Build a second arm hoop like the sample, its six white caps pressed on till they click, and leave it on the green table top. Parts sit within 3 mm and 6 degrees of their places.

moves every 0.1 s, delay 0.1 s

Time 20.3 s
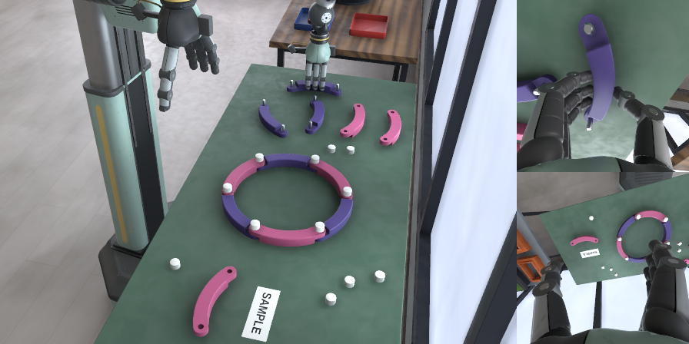C538 R469623470500600500539500592126t500425645i523574647m500574647r477574647e398543498 L550726654499600498514502599025t500523644i523478647m500480647r477478647e532613714

hold
L499500501
L500501502
L500502502499500500500
hold
L500500501
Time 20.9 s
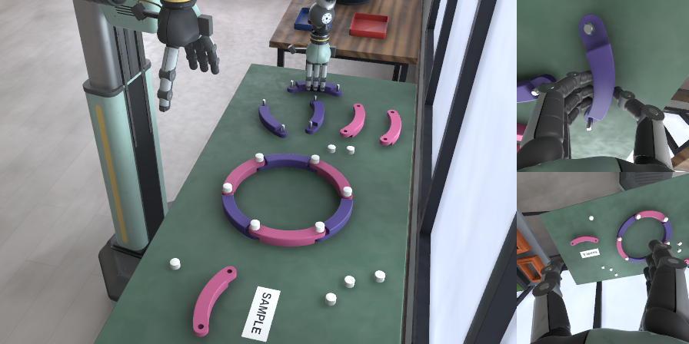C538 R469623470500600500539500592126t500425645i523574647m500574647r477574647e398543498 L550727654499600498514502599025t500523644i523478647m500480647r477478647e532614714

L500500501500499500500
hold
hold
Lt500489497i500507498m500506498r500507498
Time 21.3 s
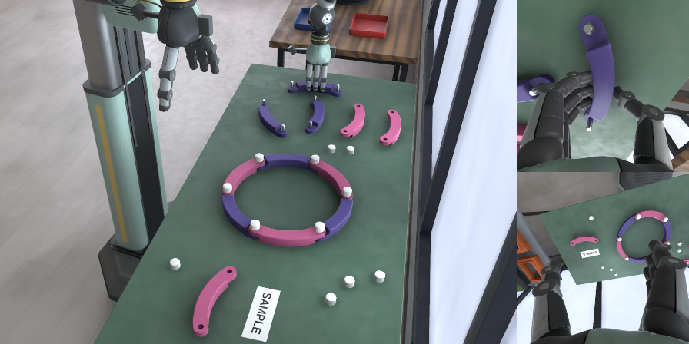C538 R469623470500600500539500592126t500425645i523574647m500574647r477574647e398543498 L550727654499600498513502599026t500523644i523478647m500480647r477477647e532614714

L499500500t500496499i500502499m500502499r500502499
Lt500501500i500499500m500499500r500499500
hold
Lt500501500i500499500m500499500r500499500
L499499501t500501500i500499500m500499500r500499500
L499493501t500503500i500497500m500497500r500497500
L500485500t500508500i500493500m500492500r500494500
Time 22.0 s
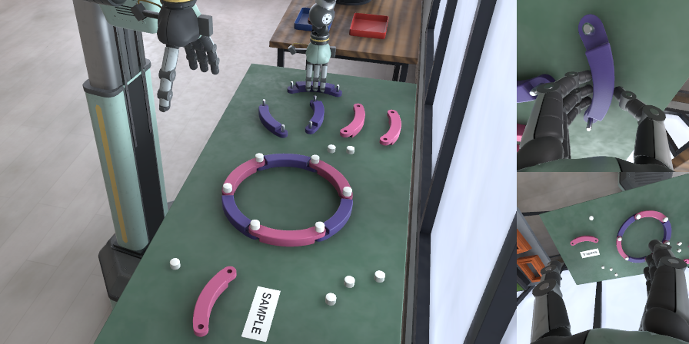C538 R469623470500600500539500592126t500425645i523574647m500574647r477574647e398543498 L550726654499600498513502599030t500525644i523475647m500477647r477475647e531613714

L502474497500498500500t500511500i500491500m500489500r500491500
L504466492500494500500t500509500e503485497
L509471481500486500500
L514482469501479500500
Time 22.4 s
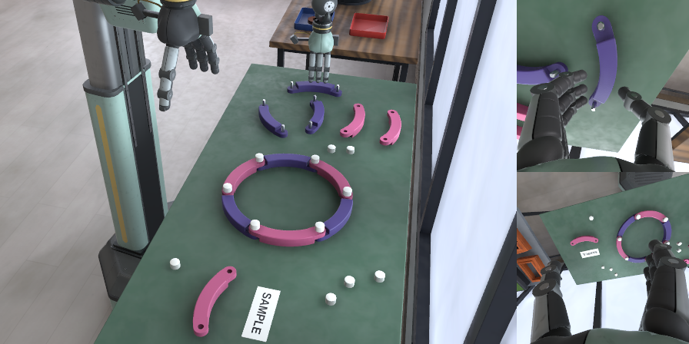C538 R469623470500600500539500592126t500425645i523574647m500574647r477574647e398543498 L553714650500600497502503600049t500534644i523467647m500467647r477467647e533608713

L520490459501472501500
L524494452501467500500
L524497450501465500500
L524498449500464500500e520504444
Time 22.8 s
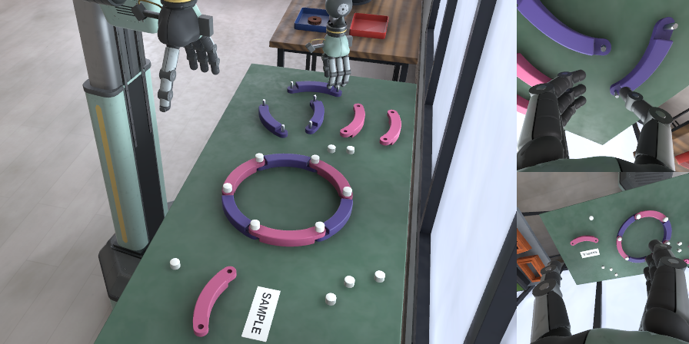C538 R469623470500600500539500592126t500425645i523574647m500574647r477574647e398543498 L563711629500600499456501590051t500535644i523467647m500466647r477466647e542609694

L524500450500464500500
L524502451500464500500
L522504455500468500500
L518504462500473500500e503504451
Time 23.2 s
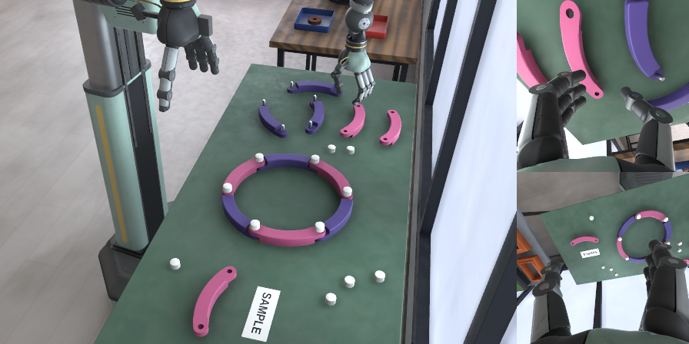C538 R469623469500600500539500592126t500425645i523574647m500574647r477574647e398543498 L574712608500600500417500556051t500535644i523467647m500466647r477466647e547613670

L513503474500481500500e501498462
L508501485500489499500e499500478
L503501494500494499500e499500488
Le499500496
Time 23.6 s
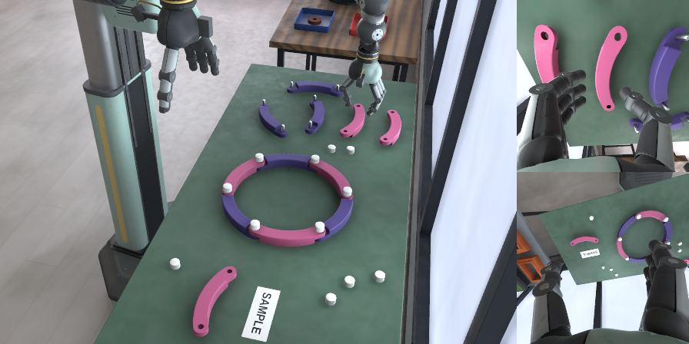C538 R469623469500600500539500592126t500425645i523574647m500574647r477574647e398543498 L578713599500600501407500537051t500535644i523467647m500466647r477466647e547612659

hold
hold
hold
hold
L500513502t500497501i500504500m500504500r500504500
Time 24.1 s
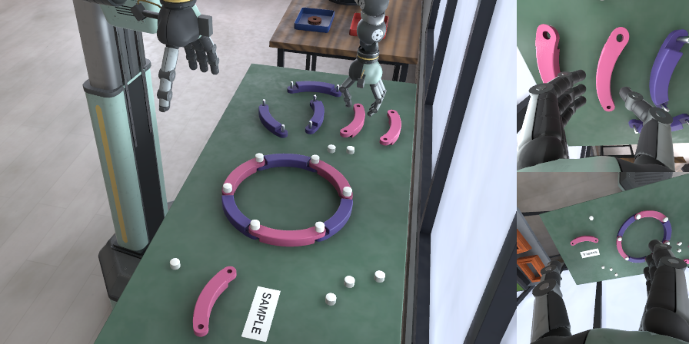C538 R469623469500600500539500592126t500425645i523574647m500574647r477574647e398543498 L578713599500600500407500537051t500535644i523467647m500466647r477466647e547612659

L501527503t500494501i500507500m500507500r500507500
L501531503t500490501i500511500m500510500r500510500
L501525501t500488500i500512500m500512500r500512500
L499515501499500500500t500487500i500511500m500512500r500512500
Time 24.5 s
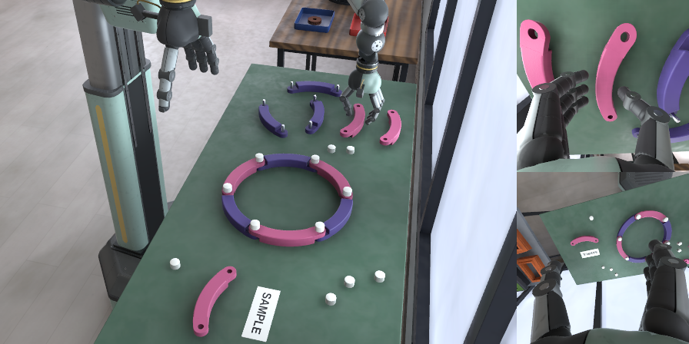C538 R469623469500600500539500592126t500425645i523574647m500574647r477574647e398543498 L579724600500600501407500537038t500529645i523474647m500473647r477473647e546619656

L499506501t500495498i500502499m500502499r500502499
Lt500493497i500502498m500502498r500502498
Lt500488495i500504498m500505498r500503498
Lt500487495i500506498m500507498r500505498
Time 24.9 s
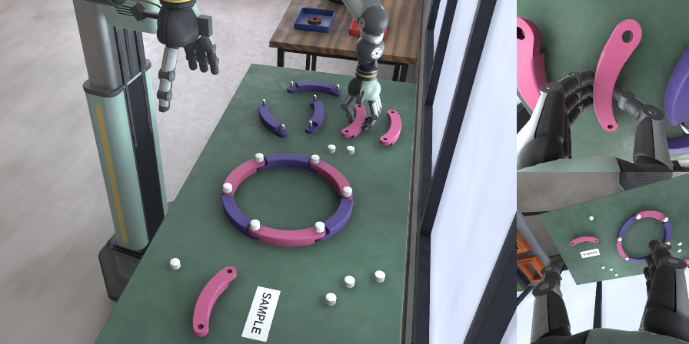C538 R469623470500600500539500592126t500425645i523574647m500574647r477574647e398543498 L579727600500600500407500537027t500523644i523479646m500478646r477479646e546621656

Lt500487495i500508498m500509497r500507498
Lm500510497r500508498
L499498501t500487496m500510498
L499492502m500509498r500507499
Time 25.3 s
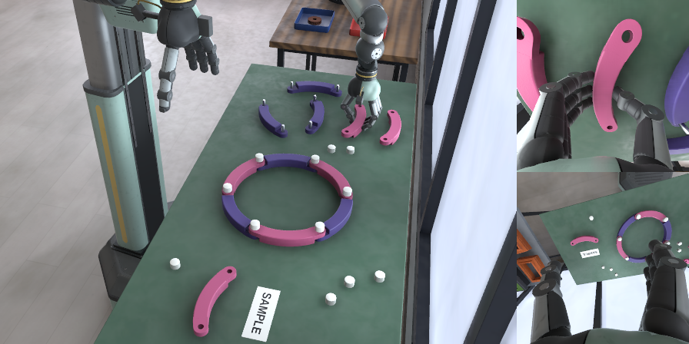C538 R469623469500600500539500592126t500425645i523574647m500574647r477574647e398543498 L579727600500600500407500537025t500521644i523480646m500479646r477480646e546621656

L499484502500501500500
L497473503500503500500
L495466505500507500500e503478510
L489471508500516500500e503478512
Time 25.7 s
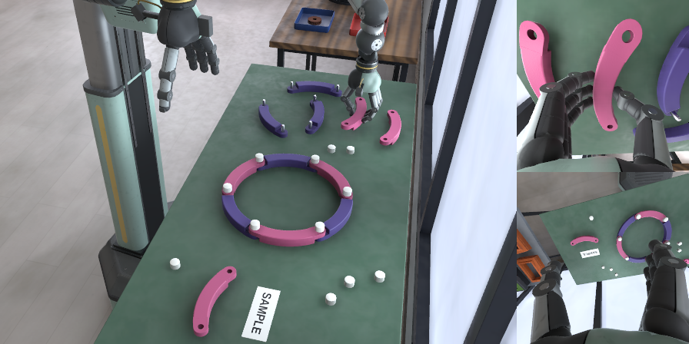C538 R469623469500600500539500592126t500425645i523574647m500574647r477574647e398543498 L578717601500600500409500542025t500522644i523481646m500479646r477480646e547614660

L483481512500525500500
L477490516500534500500
L474494518500540500500
L472496519500542500500e499489520
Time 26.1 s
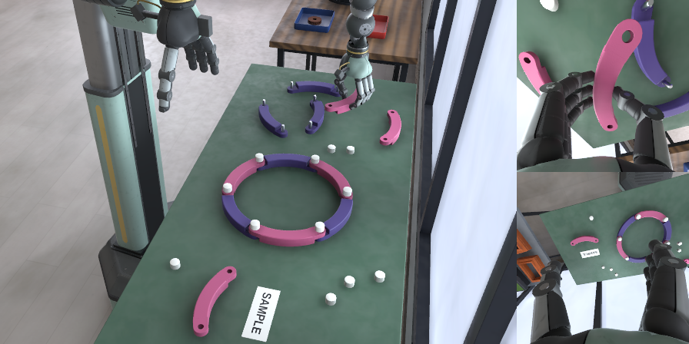C538 R469623469500600500539500592126t500425645i523574647m500574647r477574647e398543498 L569711606500600500440501580025t500522644i523481646m500479646r477480646e547608670

L472496520500543500500e498487519
L472497519500543500500e498488517
L472497519500543500500e497492516
L472497519499543501500e497491518
